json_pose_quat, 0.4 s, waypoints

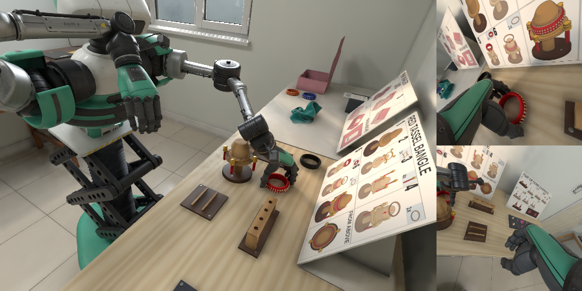R 373 -109 224, 0 0 -100, 91 -42 0, 23, tips 15 28 125, 21 66 125, 4 66 125, -13 67 122, -28 68 109. L 664 117 15, 0 0 -100, -70 -71 0, 83, tips 15 2 125, 21 -95 126, 4 -97 125, -13 -95 121, -28 -96 107. Base. Camera 765 -470 503, -40 73 -55, 86 51 6
{"right": {"position": [0.373, -0.109, 0.224], "rotation": [0.001, 0.842, 0.540, 0.000], "gripper": 0.023, "thumb": [0.015, 0.028, 0.125], "index": [0.021, 0.066, 0.125], "middle": [0.004, 0.066, 0.125], "ring": [-0.013, 0.067, 0.122], "little": [-0.028, 0.068, 0.109]}, "left": {"position": [0.664, 0.117, 0.015], "rotation": [0.000, -0.925, 0.381, 0.002], "gripper": 0.083, "thumb": [0.015, 0.002, 0.125], "index": [0.021, -0.095, 0.126], "middle": [0.004, -0.097, 0.125], "ring": [-0.013, -0.095, 0.121], "little": [-0.028, -0.096, 0.107]}, "base": [0.000, 0.000, 0.000]}

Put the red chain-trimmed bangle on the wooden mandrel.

{"right": {"index": [0.021, 0.067, 0.125], "ring": [-0.012, 0.067, 0.122], "little": [-0.028, 0.069, 0.109]}, "left": {"position": [0.663, 0.116, 0.014], "rotation": [-0.001, -0.925, 0.381, 0.003], "gripper": 0.061, "thumb": [0.015, -0.012, 0.125], "index": [0.020, -0.088, 0.126], "middle": [0.004, -0.093, 0.125], "ring": [-0.013, -0.090, 0.121], "little": [-0.028, -0.091, 0.108]}}
